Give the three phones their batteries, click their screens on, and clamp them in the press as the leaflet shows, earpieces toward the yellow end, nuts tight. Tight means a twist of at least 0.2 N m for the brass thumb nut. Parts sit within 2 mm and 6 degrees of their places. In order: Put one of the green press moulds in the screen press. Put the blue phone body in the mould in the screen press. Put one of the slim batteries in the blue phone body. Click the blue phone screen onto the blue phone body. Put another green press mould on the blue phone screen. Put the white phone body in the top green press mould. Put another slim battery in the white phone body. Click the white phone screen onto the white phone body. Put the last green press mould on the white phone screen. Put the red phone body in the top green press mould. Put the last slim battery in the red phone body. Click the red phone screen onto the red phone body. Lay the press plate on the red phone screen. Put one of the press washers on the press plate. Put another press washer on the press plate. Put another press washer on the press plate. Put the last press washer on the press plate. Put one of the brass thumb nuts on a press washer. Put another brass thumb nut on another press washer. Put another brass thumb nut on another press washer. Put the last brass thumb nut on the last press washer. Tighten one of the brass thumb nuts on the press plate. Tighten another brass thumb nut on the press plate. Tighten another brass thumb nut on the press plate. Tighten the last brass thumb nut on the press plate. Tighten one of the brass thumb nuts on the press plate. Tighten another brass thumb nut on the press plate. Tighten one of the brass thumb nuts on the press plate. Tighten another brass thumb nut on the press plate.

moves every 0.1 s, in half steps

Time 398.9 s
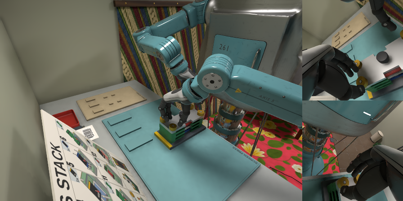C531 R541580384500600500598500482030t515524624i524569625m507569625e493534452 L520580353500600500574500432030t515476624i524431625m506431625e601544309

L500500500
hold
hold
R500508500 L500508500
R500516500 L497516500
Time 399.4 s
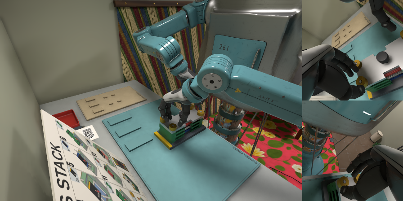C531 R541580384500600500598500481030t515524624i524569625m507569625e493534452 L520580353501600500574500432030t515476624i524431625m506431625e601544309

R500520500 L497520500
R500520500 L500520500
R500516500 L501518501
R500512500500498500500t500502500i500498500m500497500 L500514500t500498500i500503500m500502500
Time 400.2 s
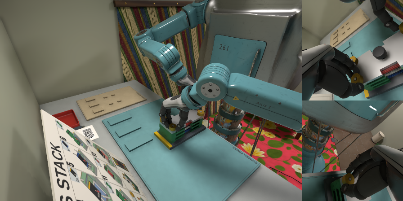C531 R541585384500600500599500483021t515529624i524566625m507566625e494536452 L520585353500600500574500433020t515471625i524436626m506436626e602546310

R500500500500514500500t502516495i499493498m499492497 L500500500500514500500t500494498i499503499m500504498
R503498500500524500500t501516495i499493498 L500500500501522499500t501481494i499507497m500510496
R503498500500534500500t502517494m500492497 L499500499500534500500t502476492i498509496m499512495
R503498500500542500500t503519493i499493497m500491496 L500500500500542500500t501478493
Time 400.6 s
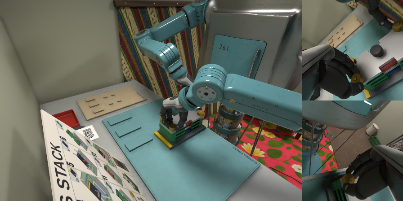C531 R541585384500600500595500468018t513531623i524563624m506564624e494537455 L520585353500600500563500422018t517470624i524437625m506438625e600545310

R501498499500548500500t505522492i498491497m500490496 L500500500500548500500
R501498499499550499500t507525490i498491497m499488495e497498536 L500498500500548500500t499480493
R501498499499548499500t509526490i498491497 L501498501500548500500t497477491i499512496m501511495
R500498497499542501500 L501500501500542500500t496475490i499514496m501512495
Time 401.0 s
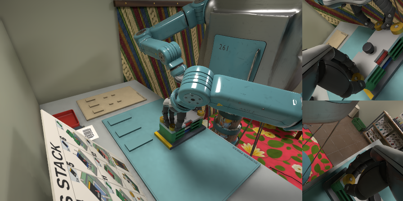C531 R541585384500600500578500437017t509532623i524562624m506565625e493537463 L519585352500600500533500406016t521469624i523436625m505439625e593542313

R500498497499526501500t511526490m500487494 L503498503501526499500t494472489i498516495m501513495
L504498501m500512495
Lt491473488
R503498500500502500500t512525489i498489496m499489495 Lt490474490i498515495m500510495
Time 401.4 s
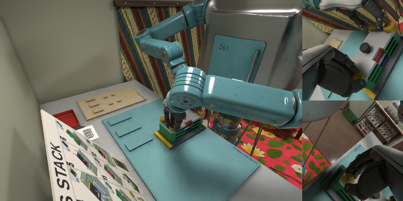C531 R541585384500600500571500429016t510532623i524563624m507563624e493538465 L519585352500600501523501403015t523468624i523436625m505440625e590541314

L504500501499502499500t489476490i499514495
Lt488478491m501509495
Rt513525490 L501500501500500500500t487478492i499513496
Lt486478491
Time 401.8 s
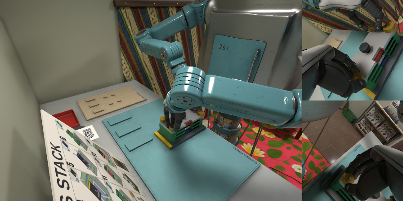C531 R541585384500600500570500429016t510532623i524563624m506563624e494538465 L519585352500600500523500403016t523469624i524436625m505440625e590541314

Lm501508496
Rt514526490m500490496
L500500500500500500500
hold
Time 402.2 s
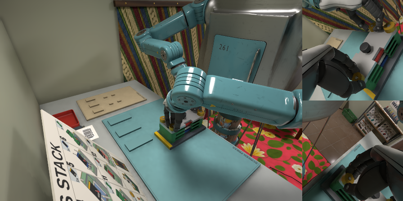C531 R541585384500600500570500429016t511532623i524563624m506563624e493538465 L519585352500600501524501403017t521469624i524436625m506439625e591541314

hold
hold
R504498501501498499500t513525490 Lt490479492i498512496
R504498501501482499500t507512496i498495498m500495498 Lt495490497i499506498m500504498
R504498501500462500500t500499500i500501500m500499500 Lt500501500i500499500m500499500
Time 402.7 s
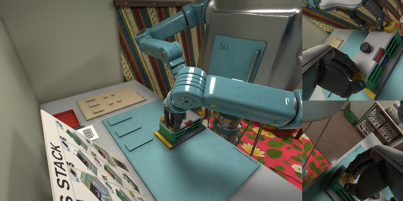C531 R541585384500600500574500432016t512532623i524564624m506563624e493537464 L519585352499600500524501403017t521469624i524436625m506439625e591541314

R504500504500446500500m500501500
R503500503500436500500t499499500i500501500m500502500 Lt499502500i500499500m500498500
R502500504500438500500t500499500i500502500m500503500 Lt499502500i500498500m500497500
R499498501500448500500t504499501i499501501m500502501 Lt499503500i500497500m500496500
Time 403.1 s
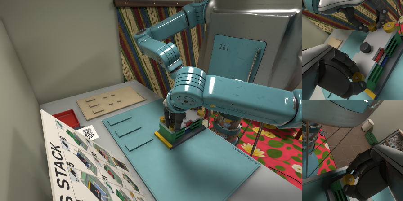C531 R541585384500600499595500468022t511528623i524565624m506565624e493536456 L519585352500600500523501403022t522472624i524433626m506437625e590541314

R499498499501466501500i500499501 Lt496505500i500496500m500493500
Rt503499501m500501501 Lt495503500i500498500m500495500
Ri500496500 Lt495502500
R499502501500504500500i500496500 Lt497500500
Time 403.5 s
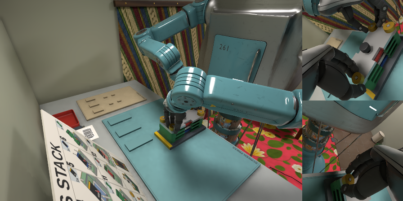C531 R541585384500600500599500483023t515527625i524564625m506567626e494535452 L519585352500600500523501403029t517476624i524430626m506432625e590541314

R500500500500514500500i500495500 Lt498500500m501497501
R500500500500526500500t501512497i499496499m500494498
R500500500500536500500t502523493i498491497m500489496
R500500500500544500500t503526490i497489495m500488495
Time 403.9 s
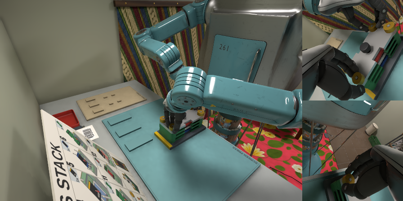C531 R541585384500600500594501467018t515530624i524562625m506564625e493536456 L519585352499600501523501403030t515476624i524430626m507431625e590541314

R501500499499548499500t503520493i498491496m500492496 L501500501
R501500499499550499500t505522493i498490497m499489496
R501498499500550500500t507525491i498489496m499488495
R500498497500544500500t509528489i498488496m499486494
